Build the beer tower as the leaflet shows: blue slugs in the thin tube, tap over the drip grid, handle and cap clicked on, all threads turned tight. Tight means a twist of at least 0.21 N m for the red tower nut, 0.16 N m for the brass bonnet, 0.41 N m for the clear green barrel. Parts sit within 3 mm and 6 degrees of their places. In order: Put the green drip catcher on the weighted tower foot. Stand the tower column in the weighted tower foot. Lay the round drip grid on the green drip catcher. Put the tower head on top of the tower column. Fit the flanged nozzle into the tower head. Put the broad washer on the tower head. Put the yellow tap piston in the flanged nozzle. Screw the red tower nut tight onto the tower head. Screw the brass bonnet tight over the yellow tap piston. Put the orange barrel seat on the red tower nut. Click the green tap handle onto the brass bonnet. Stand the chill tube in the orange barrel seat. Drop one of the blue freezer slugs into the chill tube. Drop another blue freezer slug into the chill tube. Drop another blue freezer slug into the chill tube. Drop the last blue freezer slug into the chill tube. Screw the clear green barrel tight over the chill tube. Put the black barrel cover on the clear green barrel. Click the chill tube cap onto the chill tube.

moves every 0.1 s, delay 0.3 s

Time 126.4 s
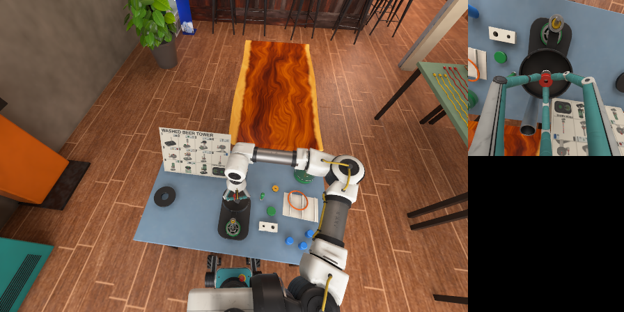C558 R503726333500600499411500545024t500482698i515509699m484509699e591641322

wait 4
R499500499
R499501499
R499502500500500499500
R499504500
R499505499
R499505499
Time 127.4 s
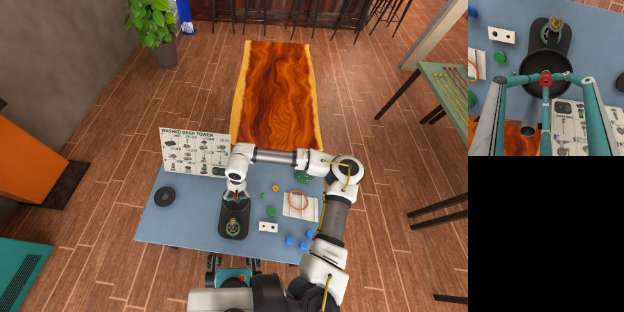C558 R503726333500600499411500546024t500482698i516509699m484509699e591642322

R499504499
R499504499
R499505499501500500500
R499505499
R499505499
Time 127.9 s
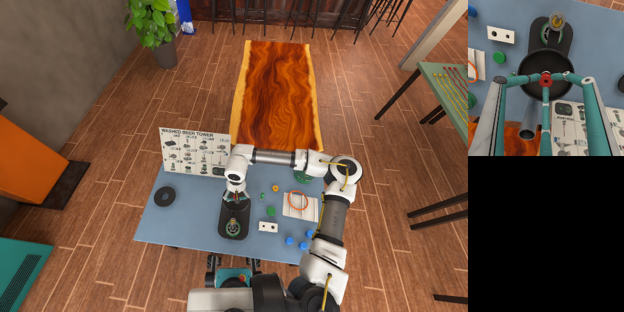C558 R503729333500600499411501545024t500482698i515509699m484509699e590643322

R499505499i482488493m520490493
R499504499
hold
hold
R499500499500503500500t500516495i479488492m522488491
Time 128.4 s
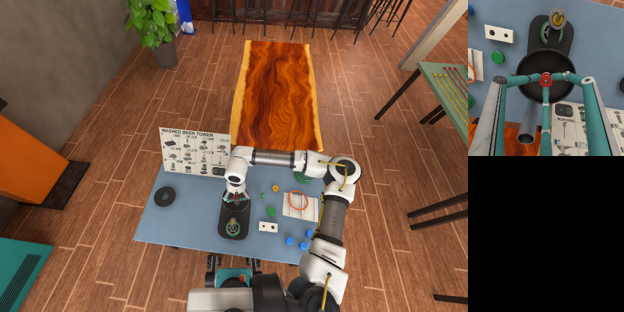C558 R503732334500600500411500545024t500482698i516509699m484509699e590644323

R499500499500508500500i478487491m522487491
R499500499500517500500
R499501499500528500500i478488491
R499500499500539500500
R499500499500549500500
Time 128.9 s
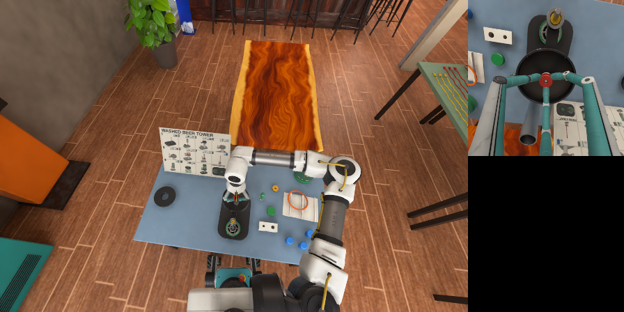C558 R503732334500600500413500549023t500482698i516509698m485509699e590645323

R499500499500555500500
R499500499500558500500
R499500499500559500500
R499500499500559500500
R499500499500559500500
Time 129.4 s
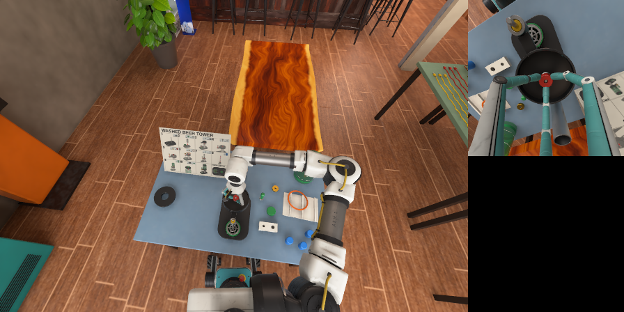C558 R503732334500600500462500593023t500482698i516508698m485509699e590645323

R499500499500559500500i477489491m521486491
R499500499500559500500
R499500499500559500500
R499500499500559500500
R499501499500559500500
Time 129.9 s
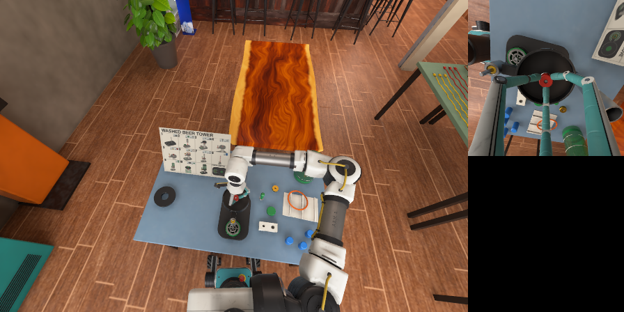C558 R503732334500600500548500588023t500482698i516509698m485509699e590644323

R499501499500559500500
R499500499500559500500
R499500499500559500500
R499500499500559500500
R499500499500559500500
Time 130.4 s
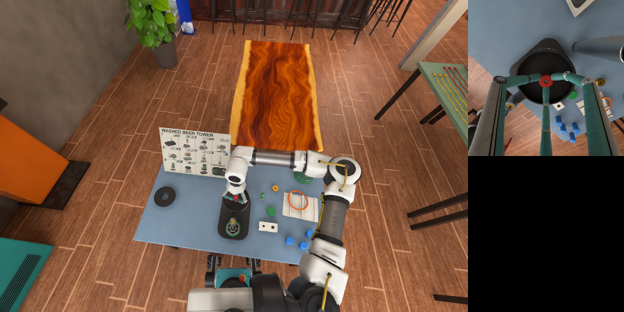C558 R503732334500600500598500517023t500482698i516509698m484509699e590644323

R499500499500559500500
R499501499500559500500
R499500499500559500500
R499500499500559500500i477489491m521485491
R499501499500559500500
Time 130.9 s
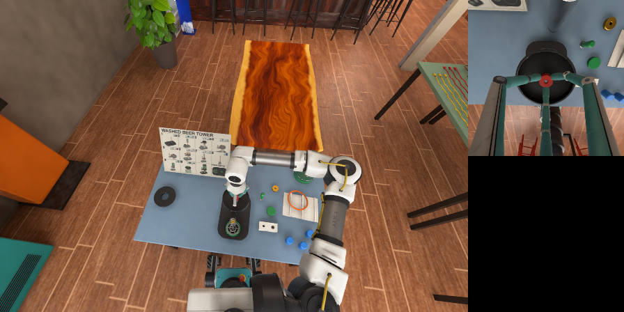C558 R503732334500600500576500434023t500482698i516509698m484509699e590644323

R499501499500559500500
R499500499500559500500
R499500499500559500500
R499500499500559500500
R499500499500559500500
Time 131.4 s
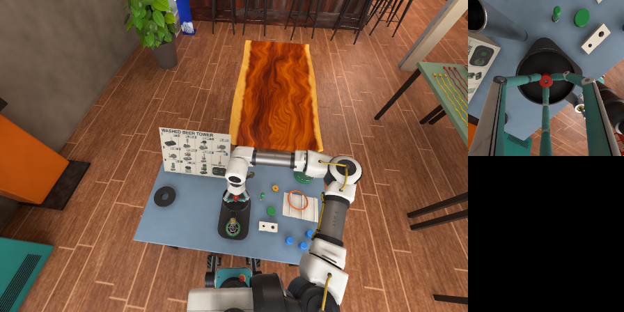C558 R503732334500600500496500400023t500482698i515509698m484509699e590644323

R499501499500559500500
R499501499499559500500
R499500499499559500500
R499500499499559500500
R499500499500550499500
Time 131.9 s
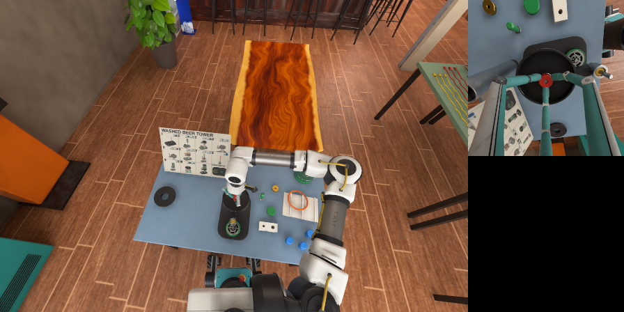C558 R503732334500600501420500440023t500482698i515509698m484508699e590643323

R499500499500531499500
hold
R500500499500504500500
hold
hold
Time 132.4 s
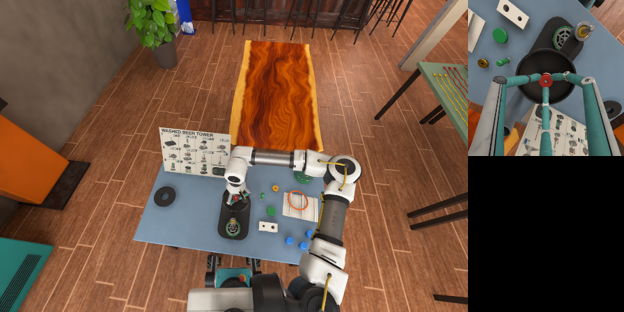C558 R503732334501600500400501507023t500482698i515509698m484508699e589643323

R499500499500499500500t500514496i481490493m519488493
R499500499500497500500t500506498i492496497m508495497
R499500499500491500500t500499500i501500500m499500500
R499500499500483500500t500499500i501501500m499501500
R499500499500466500500t500498500i501501500m499501500e503501499
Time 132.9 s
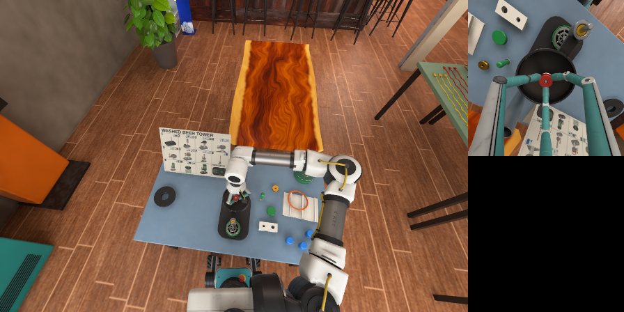C558 R503732334500600500400500508024t500482698i515509698m484508699e590643323

R499500499500450500500t500498500i502501500m499501500
R499499499500439500500m499501500
R499499499501435500500i502500500
R499499499501434500500t500499500i502501500m498502500
R499499499501434500500t500498501i502501501e503502499
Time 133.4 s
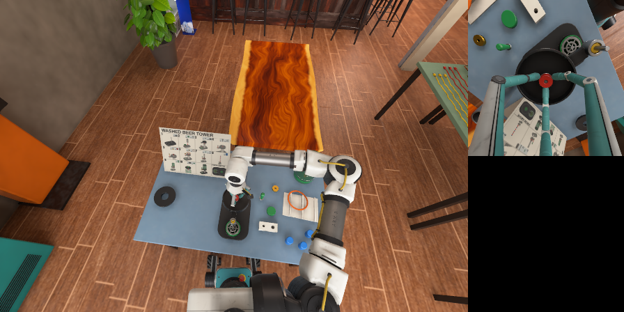C558 R503732334500600500407500463030t500478698i518511699m481510699e590643323

R499499499500434499500t500498501i502501501
R499499499500434499500t500498501
R499499499500434500500m499501500
R500499499500434500500
R500499499501434500500e503504499
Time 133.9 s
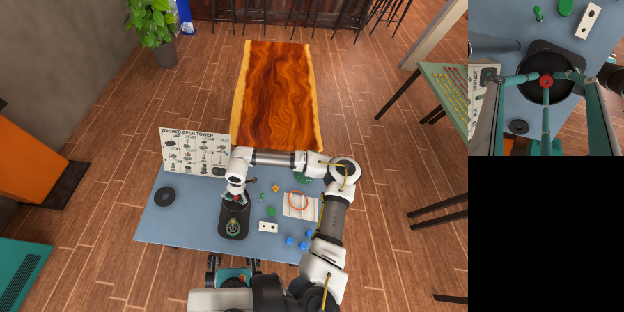C558 R503732334500600500472500404035t500476699i521513699m479512699e590645323

R499499499501434500500
R498499499500434500500
R499499499500434500500e502503499
R499499499500434500500
R499499499500434500500
